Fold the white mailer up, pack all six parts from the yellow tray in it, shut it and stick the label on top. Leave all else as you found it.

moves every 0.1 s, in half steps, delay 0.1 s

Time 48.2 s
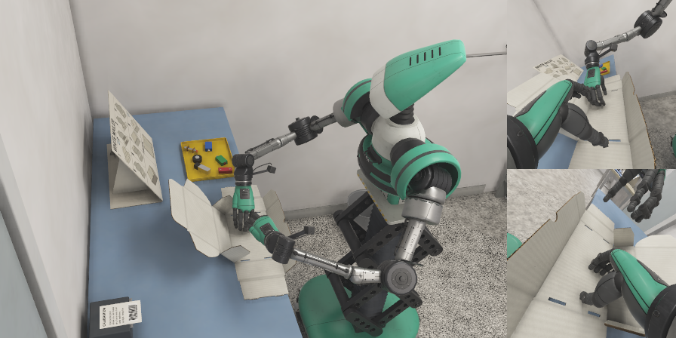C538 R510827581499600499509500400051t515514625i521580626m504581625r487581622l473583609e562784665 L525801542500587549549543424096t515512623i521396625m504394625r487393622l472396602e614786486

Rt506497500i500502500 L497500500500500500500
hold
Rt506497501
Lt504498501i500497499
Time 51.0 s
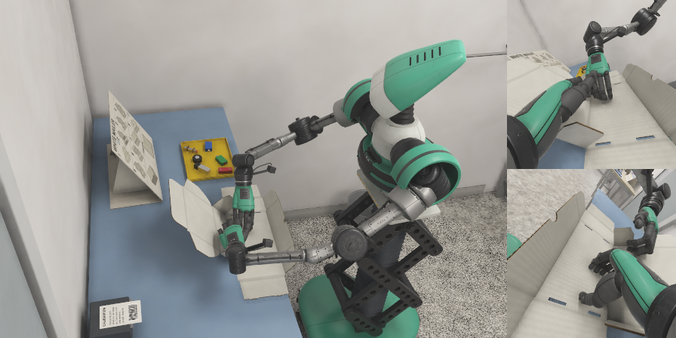C538 R510827581499600499508500400053t516513624i521581626m504581625r487581622l473583609e562784665 L505816548520584551536542417000t564404579i523420605m504415611r486422606l469431591e583775508

Rt502497501 L534542503493502507500
L538532501484506518500
L535526501479508524500
Rt501497500i501501500 L534528503479508527500
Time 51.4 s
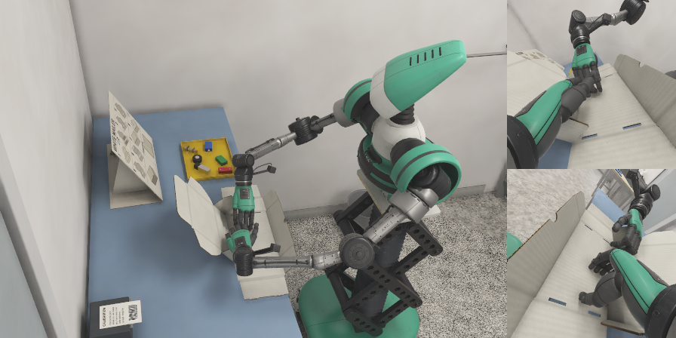C538 R511827581499600500508500400053t516513625i521581626m504581625r487581622l473583609e562784665 L511824548515589543529538412000t564404579i523420605m504415611r486422606l469431591e588781506

Rt500503500i500498500m500499500 L531532503479506527500
Rt500508499i500495500m500498500 L527536501480506525500e545520469
Rt500509499 L518534496482506516500
Rt500508499 L507530490482502504500
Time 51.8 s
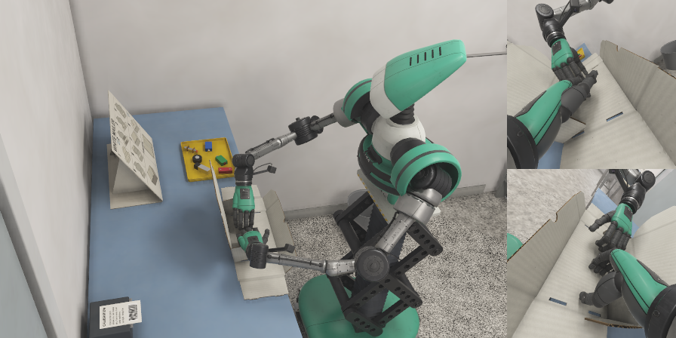C538 R511827581499600500508500400052t515513624i520581626m504579625r487581622l473583609e562784665 L517830548499596529519528406000t564404579i523420605m504415611r486422606l469431591e599787499

Rt500506500i501495500 L500522489487500499500
Rt500504500i501496500
Rt501503500i501497500m500501500 Lm500502501
Rt501502500i500498500 Lm500503501
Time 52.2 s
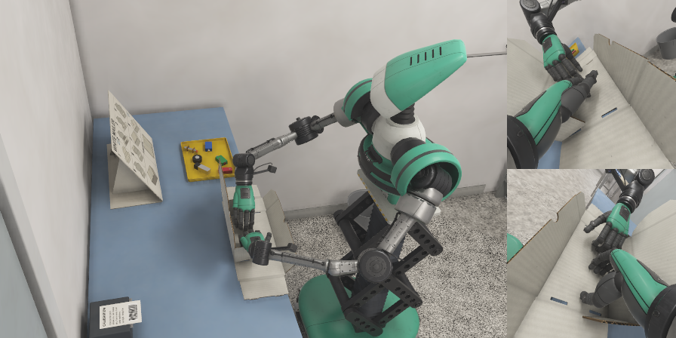C538 R511827581499600499508499400050t514514624i521580626m504579625r487581622l473583609e562784666 L518832547497598522517522404000t564404579i523420605m505413610r486422606l469431591e601787497

Rt501501500i500499500 Lm500504501
R500518503 Lm500505502
R507484504
R516438504 Lm500506502
R517404517497520497500t500499500i501500500 Lm500506502
R514406537494544494500i500501500m500501500 L500516494m500506502
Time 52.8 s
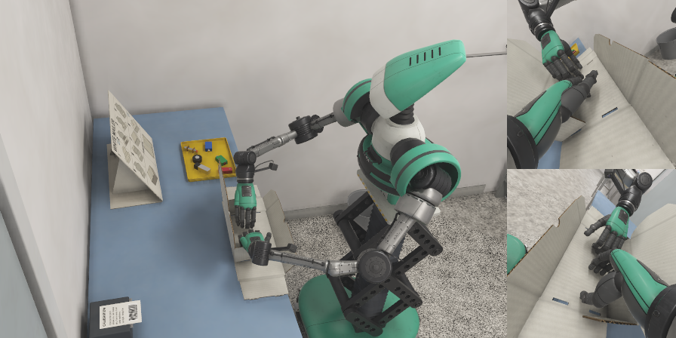C538 R513822582500600500508500400050t515515624i521579626m504580625r487581622l473583609e562783667 L517832547497597522517522404000t564404579i523420605m505414610r486422606l469431591e601787497

R510432561487562496500 L500516494497498494500
R507456578480570497500 Lm499507501
R506478593472574500500
R504492600469576503500
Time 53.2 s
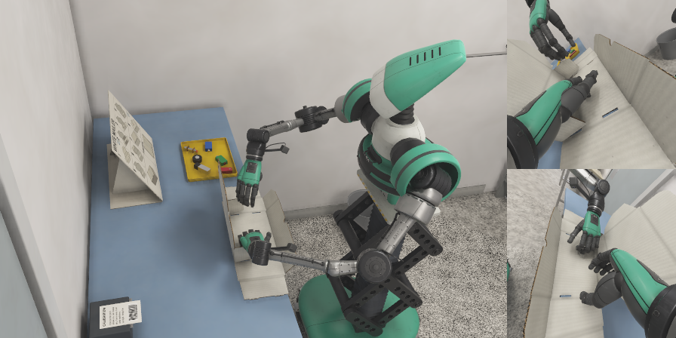C538 R515807593500600491469492405051t515514624i521580626m504580625r487581622l473583609e571780684 L517831547497597522517522404000t564404579i523420605m505414611r486422606l469431591e601787497

R510506589473566507500e606438603 Lm499507502
R516518566477552511500e588438576
R521526549483542514500e582464548
R524530541483540514500e596510520
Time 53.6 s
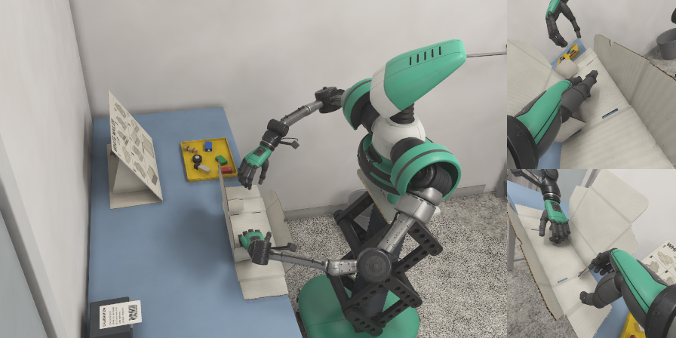C538 R516807611487596474431472433052t515514624i521580626m504581625r487581622l473583609e592769705 L517831548497597522517522404000t564404579i523420605m505415611r486422606l469431591e601787497

R527534547483544517500e634564484
R528542557483550520500e668594447
R533550558484552521500e682592416 Lm500507501
R545562537484544524500
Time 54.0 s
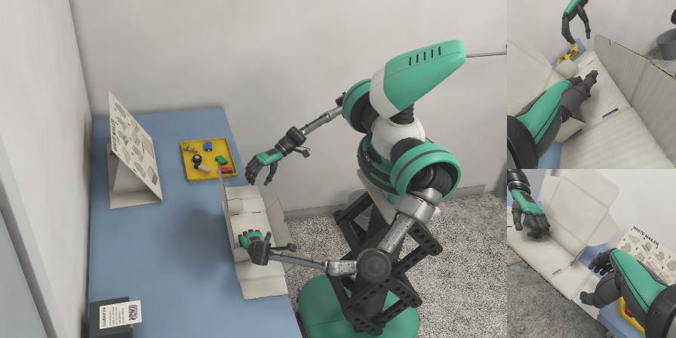C538 R521813620467589469419456461052t515514624i521580626m504581625r487581622l473583609e618779704 L517831547497597522517523404000t564404579i523420605m505415611r486422606l469431591e601787497

R558576515487534527500
R564584501489530528500
R565584491490528527500
R554570472492522520500
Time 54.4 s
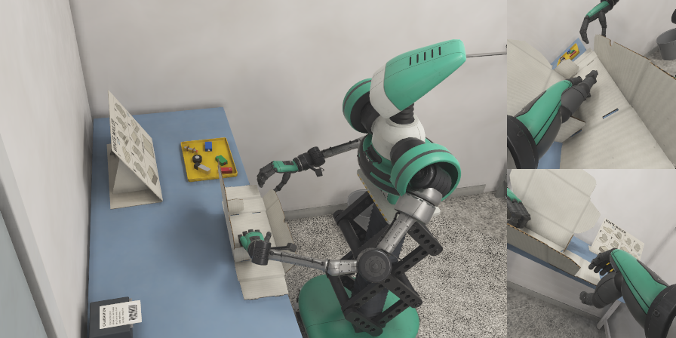C538 R532826626443577472422438489052t515514624i521580626m504581625r487581622l473583609e654791674 L517831548497597522517523404000t564404579i523420605m505416611r486422606l469431591e601787497

R524538445497510506500
R490504439500502494500
R466478458
R459466473501498493500
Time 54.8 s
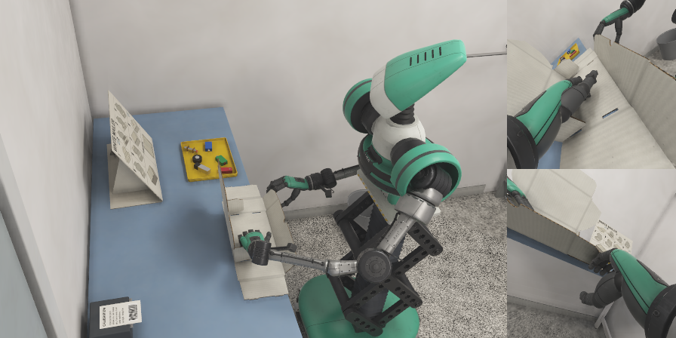C538 R537834617435572475426433498052t515514624i521580626m504581625r487581622l473583609e663791649 L517831547497597522517523404000t564404579i523420605m505416611r486422606l469431591e601787497

R459460476503498492500e462528530
R463458469501498493500t500499500i501501500r500501500l500501500e462526527
R472462463501496499500
R482470456504494504500t500498500i501503499m500501500l500501500
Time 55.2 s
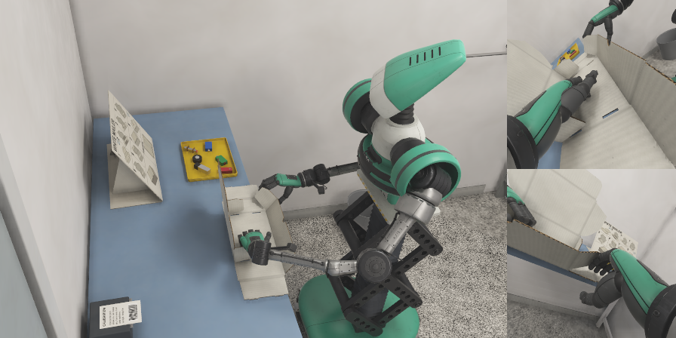C538 R530827612439575475423436497051t515514624i521580626m504581625r487581622l472583609e656797653 L517831548497597522517522404000t564404579i523420605m505416611r486422606l469431591e601787497

R490480453507490510500 Lm500505502
R497488452507492507500t500502500i500499500m501500500r500497500l500497500
R501492450507496501500t500509500i500495500m500498500 Lm499504502
R504494456504502496500t501517499i500491500m500495500e496504476
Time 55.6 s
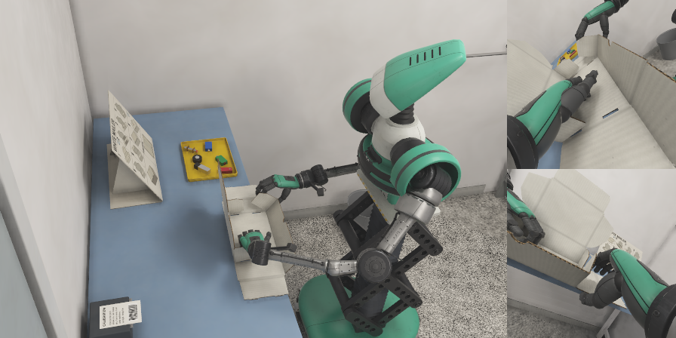C538 R528822603437574475426433490054t515513624i521581625m504581625r487581622l472583609e653799651 L517831547497597522517522404000t564404579i523420605m505417611r486422606l469431591e601787497

Rt502522496i500489499m500493499e489506509
R499500493t500495500i500502500m500499500e482508535
Rt501491501i500506501e475508551 Lm500502502
Rt501488501i500508501e470506558
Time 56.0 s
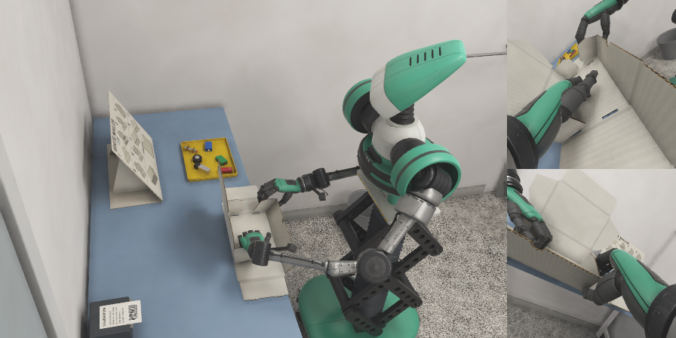C538 R528822597438575477425435490035t515524624i521572625m504575625r487579622l472581609e651801650 L517831547497597522518523404000t564404579i523420605m504418610r486422606l469431591e601787497

Rt500495500i500505500e465506561
R500502494t500504500i500497500m500497500r500497500l500497500e462504558 Lm501501503
R503502483503502497500t500508499i500497500m500499500r500496500l500496500e468506535 Lm501500503
R507502473504504496500t501518497i500491499m500497499r500495500l500495500e482506504
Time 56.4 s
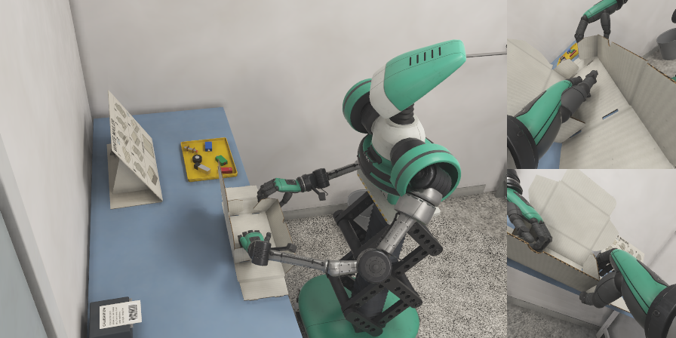C538 R529821597438575477425435490050t515514624i521580625m504577625r487578622l472580609e644802662 L517831547497597522518522404000t564404579i523420605m504418610r486422606l469431591e601787497

R514504469506506492500t502529492i500484497m500493498r500495500l500495500e486508492 Lm500499503
R515504470506506489500t502527492i500484497m500492498r500496500e483510492
R515504473506508489500t505532487i500482495m500491498e484510487 Lm500499504
R513504476504508490500t504522491e489510483
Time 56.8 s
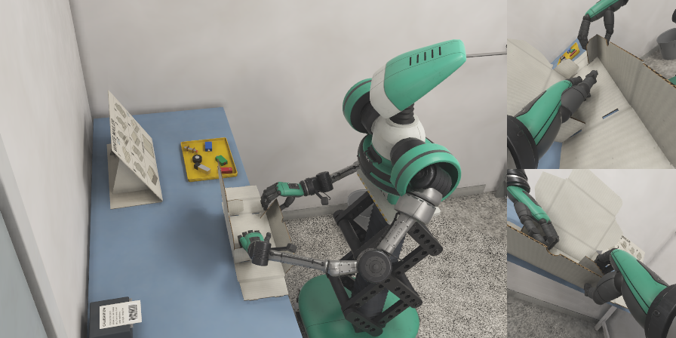C538 R532822592441579482421439490018t514535621i521566624m504570623r487572622l472574609e640803662 L517831547497597522518522404000t564404579i523420605m505417610r486422606l469431591e601787497

R507502484504506493500t504519492i500486495m500490498r500495500l500495500e493506487 Lm500499504
R500500494500500497500t502511496i500489497m500495500 Lm500497504
R490498513496492504500t501502499i500496499m500501500r500499500l500499500 Lm500496504
R483498528493488510500t500501499i500498499m500503500r500502500l500502500
